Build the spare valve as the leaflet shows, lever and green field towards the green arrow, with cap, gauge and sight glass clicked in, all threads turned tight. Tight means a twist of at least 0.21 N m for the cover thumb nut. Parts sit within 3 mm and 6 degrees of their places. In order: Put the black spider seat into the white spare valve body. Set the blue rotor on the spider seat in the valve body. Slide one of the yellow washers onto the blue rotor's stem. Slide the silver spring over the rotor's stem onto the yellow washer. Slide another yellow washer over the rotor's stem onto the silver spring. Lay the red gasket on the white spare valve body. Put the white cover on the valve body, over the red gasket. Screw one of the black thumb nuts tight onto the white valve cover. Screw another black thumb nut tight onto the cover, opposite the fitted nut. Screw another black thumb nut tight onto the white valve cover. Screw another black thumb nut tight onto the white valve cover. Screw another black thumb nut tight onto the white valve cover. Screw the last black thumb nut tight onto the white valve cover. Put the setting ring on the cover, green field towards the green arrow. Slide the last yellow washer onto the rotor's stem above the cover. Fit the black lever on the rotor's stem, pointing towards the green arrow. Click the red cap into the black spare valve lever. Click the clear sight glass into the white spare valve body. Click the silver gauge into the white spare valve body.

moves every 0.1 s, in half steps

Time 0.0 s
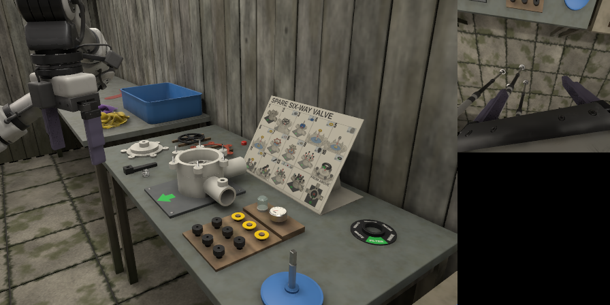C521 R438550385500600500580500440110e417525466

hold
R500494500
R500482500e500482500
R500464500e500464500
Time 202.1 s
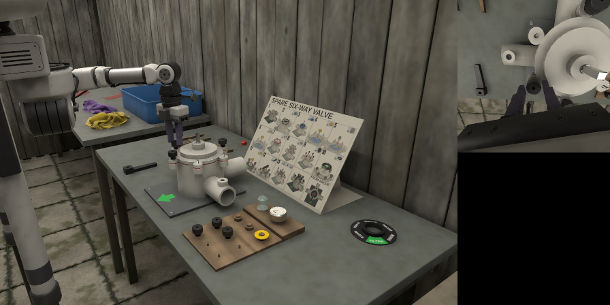C521 R453597529500600500576500435034e363544539

hold
R499470498
R504442493500496500506
R517436468500476500500
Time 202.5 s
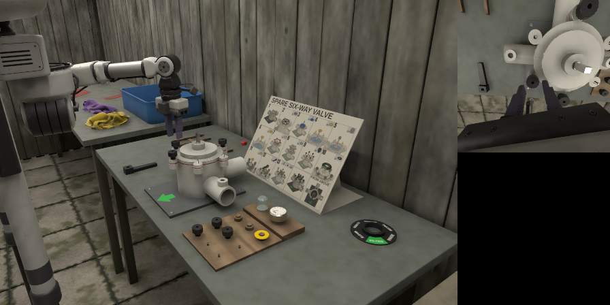C521 R453589528500600500578500437034e363541539

R533452436500454500500
R546474411500436500500
R554492400500426500500
R555506398500424500500
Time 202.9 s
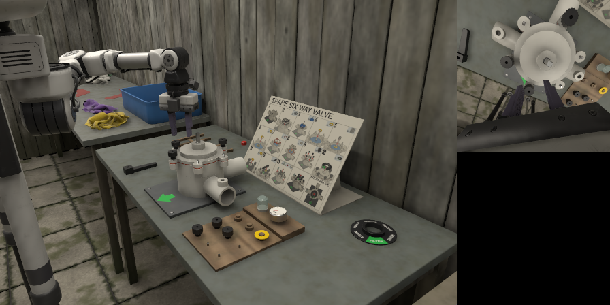C521 R463585510500600501598500478040e376532541

R555516398498424501500e599478510
R553526398498426501500e606482504
R553534398499426498500e610482496
R550544401499428498500e610488490
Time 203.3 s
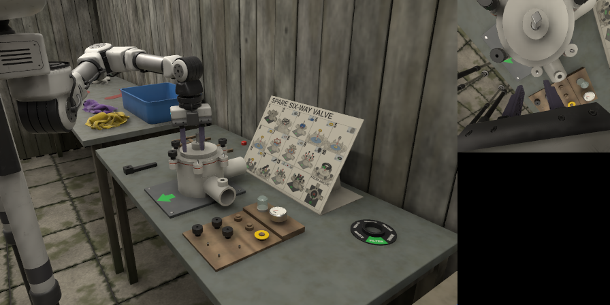C521 R473591489500600501596500529040e397527542

R549552406499430498500e611498486
R548558410498432501500
R549562412500434500500
R548562410499436498500
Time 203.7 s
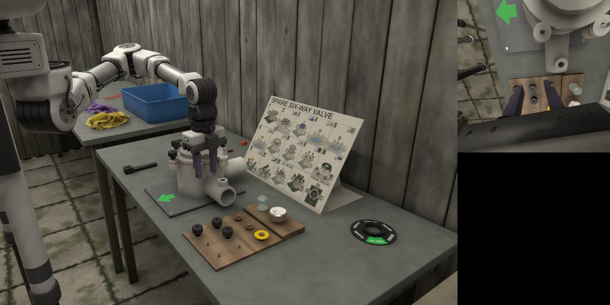C521 R482601473499600500576500565040e421528537

R546562411499436498500
R547562413499434498500
R547562415499436498500
R543564420500442500500
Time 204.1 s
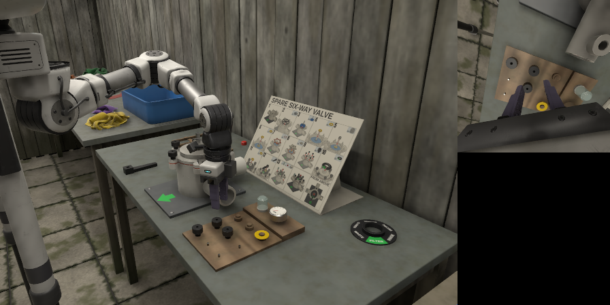C521 R493616453500600500535500594040e443533527

R536560433498450501500e571548451
R520538461499470498500e539534471
R506514486499488498500
hold
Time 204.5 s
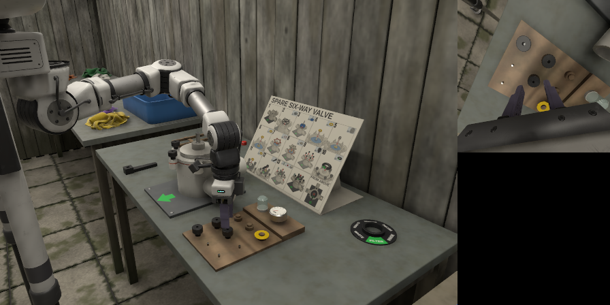C521 R496622446500600500517500598040e453540521

hold
hold
hold
hold
R502524501
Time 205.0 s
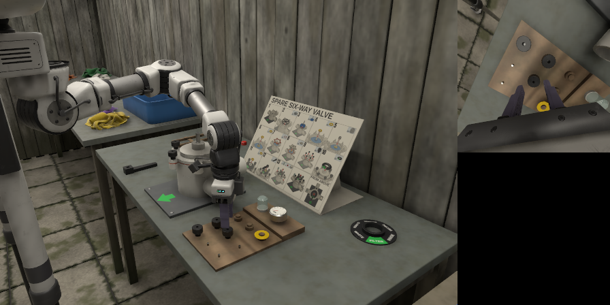C521 R496622446500600500518500598040e452540521

R502546501
R502544499
R500524500
hold
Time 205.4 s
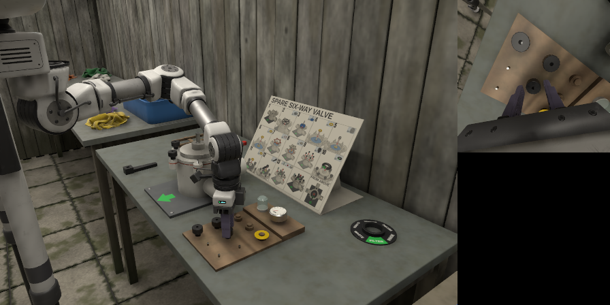C521 R497630446500600500518500598040e454544520

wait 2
R502500499500500500476
hold
R500500500
hold
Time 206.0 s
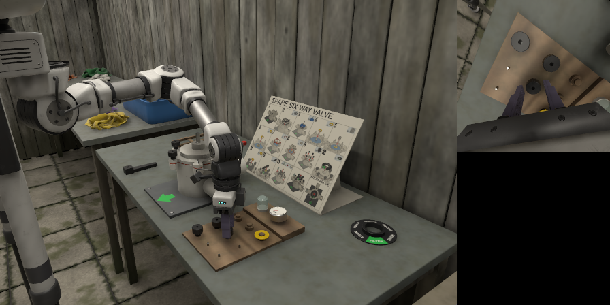C521 R497630446500600500518500598036e454544520

hold
hold
hold
hold
R501472502
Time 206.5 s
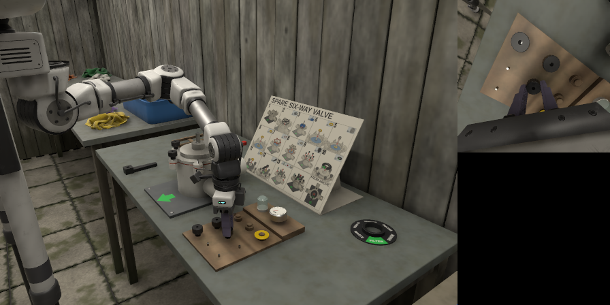C521 R497630446500600500518500598027e453544520

R500444508500496500500
R498424528500480500500
R495422547500460500500
R496426570500438500500
